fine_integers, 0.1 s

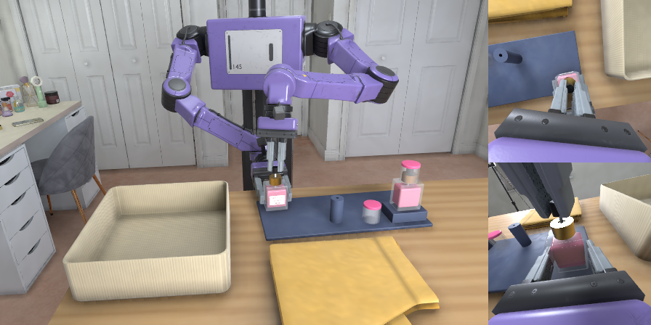R 570 142 39, 91 33 -25, 34 -94 0, 62. L 569 143 124, 30 -1 -95, -3 -100 0, 14. Camera 1398 271 491, -89 -23 -39, -23 97 -4
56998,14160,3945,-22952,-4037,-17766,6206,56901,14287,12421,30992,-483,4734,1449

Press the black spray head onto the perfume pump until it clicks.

57069,14180,3734,-23000,-4063,-17715,5201,57116,14281,12010,30983,-468,4730,0
